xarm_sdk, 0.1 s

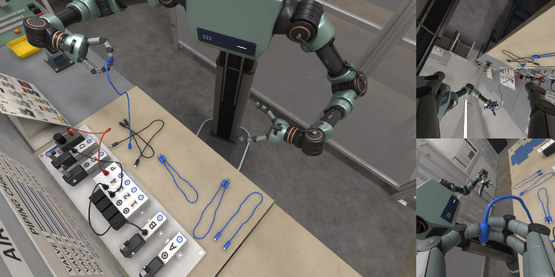R 386 -317 1245, -19 93 -32, 73 -9 -68, 6, tips 0 -14 128, 12 11 131, -12 9 132. L 302 187 1062, -23 -91 -35, 93 -10 -36, 126, tips 0 75 145, 12 -74 147, -12 -74 147. Base. Camera 833 212 1780, -48 -18 -86, -39 92 2
right.set_servo_cartesian([386.4, -316.5, 1244.9, -114.8, -41.4, 28.3])
right.set_gripper_position(44)
right.move_thumb(0.0, -13.6, 128.3)
right.move_index(11.5, 10.5, 130.7)
right.move_middle(-11.5, 9.5, 131.7)
left.set_servo_cartesian([301.5, 187.0, 1062.3, -133.6, 59.9, 126.2])
left.set_gripper_position(850)
left.move_thumb(0.0, 75.1, 145.5)
left.move_index(11.5, -74.1, 146.5)
left.move_middle(-11.5, -74.1, 146.5)
base.move(0.0, 0.0, 0.0)

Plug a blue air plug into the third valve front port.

right.set_servo_cartesian([400.8, -311.3, 1201.9, -116.1, -44.7, 26.1])
right.set_gripper_position(0)
right.move_thumb(0.0, 2.4, 118.3)
right.move_index(11.5, -4.5, 121.7)
right.move_middle(-11.5, -7.5, 120.7)
left.set_servo_cartesian([301.9, 187.2, 1062.1, -133.5, 59.9, 126.3])
